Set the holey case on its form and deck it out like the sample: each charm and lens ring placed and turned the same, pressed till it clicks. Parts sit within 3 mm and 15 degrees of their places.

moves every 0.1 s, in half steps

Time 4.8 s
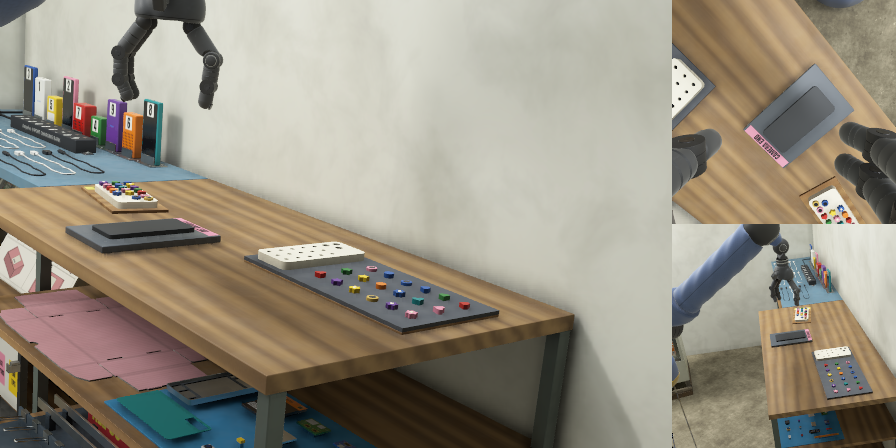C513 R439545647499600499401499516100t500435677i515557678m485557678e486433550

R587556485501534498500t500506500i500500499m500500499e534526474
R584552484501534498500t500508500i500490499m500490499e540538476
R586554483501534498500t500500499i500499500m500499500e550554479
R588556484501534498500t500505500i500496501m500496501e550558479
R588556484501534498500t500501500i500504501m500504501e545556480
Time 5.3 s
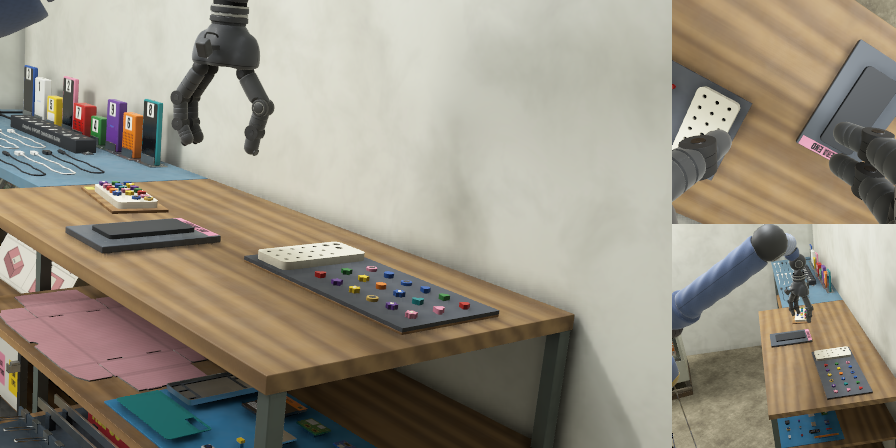C513 R463560643499600499411499546088t500442677i515553678m485553678e497444542

R587554485501534498500t500501500
R585554485501532498500i500503500
R585556485501530496500
R584558484501528496500
R573556485501526498500
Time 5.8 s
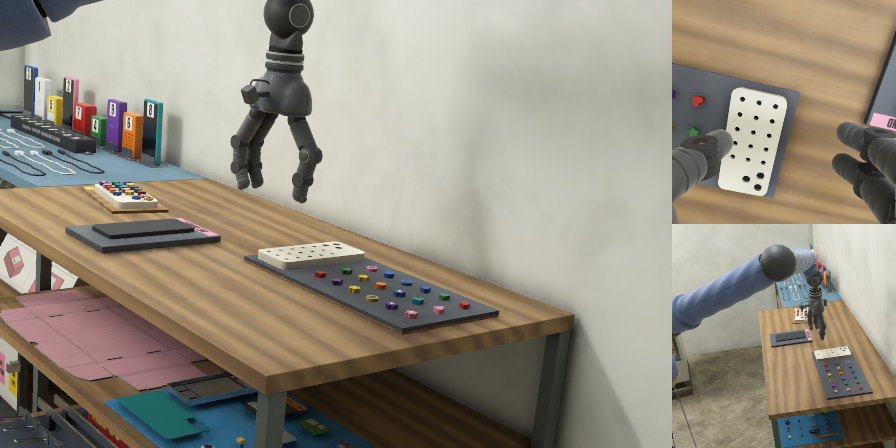C513 R485576639500600500428500569089t500443677i515555678m485555679e508458536

R560552488501522498500
R542546491501516498500
R526538495501512498500
R512528495
R503518497
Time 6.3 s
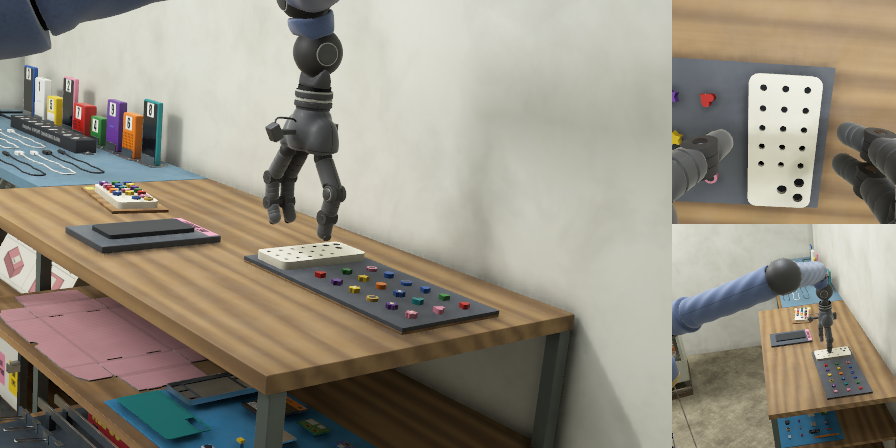C513 R496588637500600500438500578089t500443677i515555678m485555679e512467534

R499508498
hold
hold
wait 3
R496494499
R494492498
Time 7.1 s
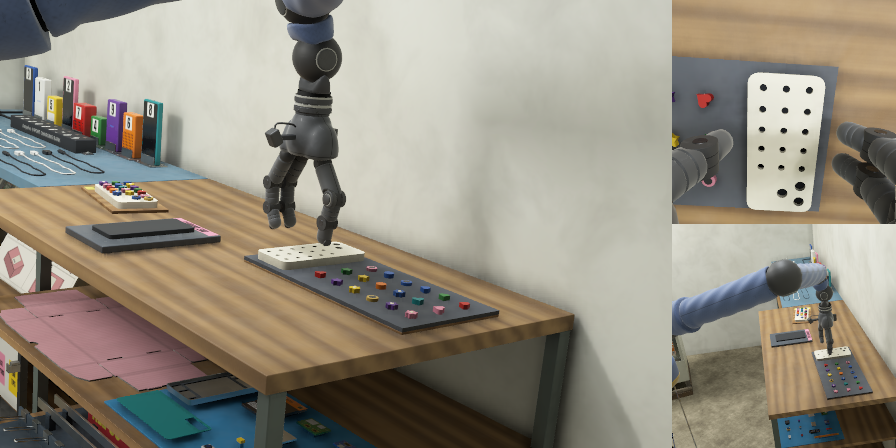C513 R496590637500600500438500578089t500443677i515555678m485555679e512468535

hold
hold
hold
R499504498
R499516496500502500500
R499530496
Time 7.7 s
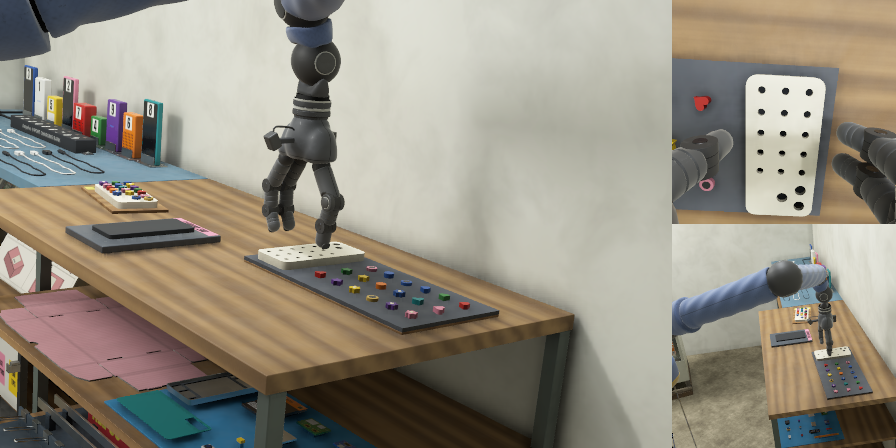C513 R495591637500600500438500579089t500443677i515555678m485555679e512468535

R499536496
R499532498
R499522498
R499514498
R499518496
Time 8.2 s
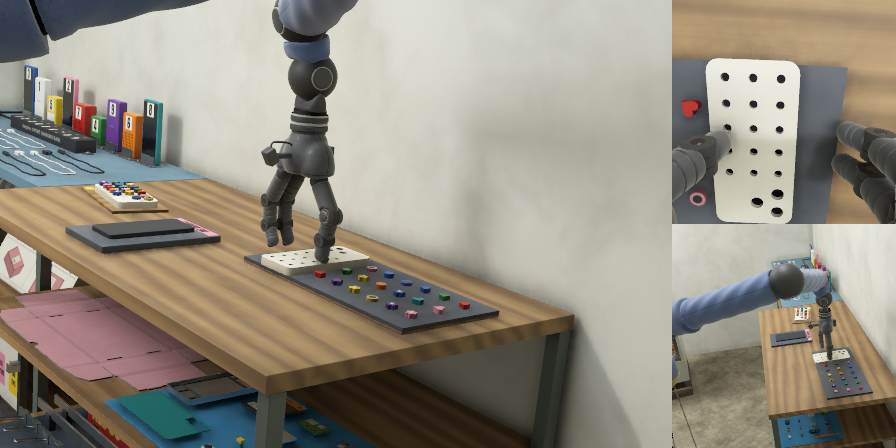C513 R495597637501600498438502579090t500443676i515555678m485555679e513472537

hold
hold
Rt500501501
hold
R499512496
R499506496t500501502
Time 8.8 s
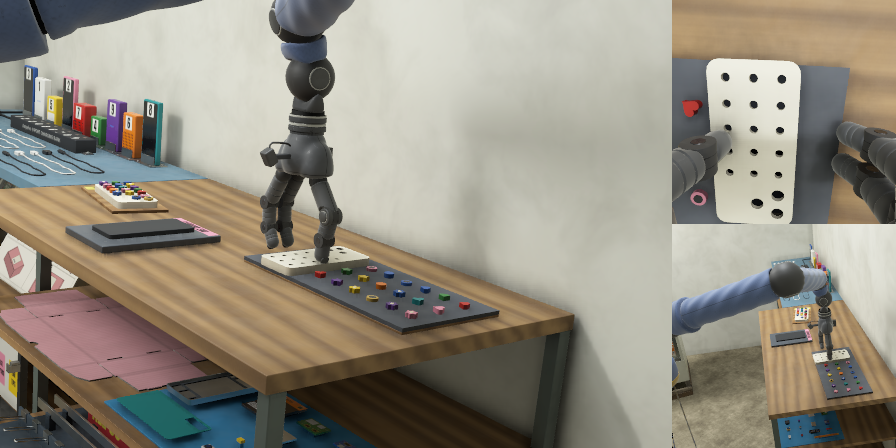C513 R495598637502600497438504579090t500443676i515555678m485555679e512471540

R501500496509500507500e515512471
R502488494510500507500
R500478494510500507500
R499472496509500507500
R499472498t500500499
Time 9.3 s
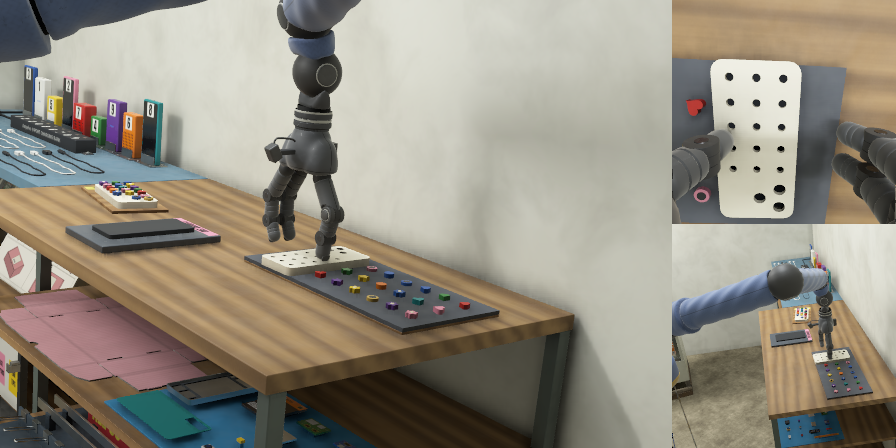C513 R496594637499600502438498579089t500444678i515556678m485555679e514470533

R497480497t500499499
R496486499502500501500
hold
hold
hold
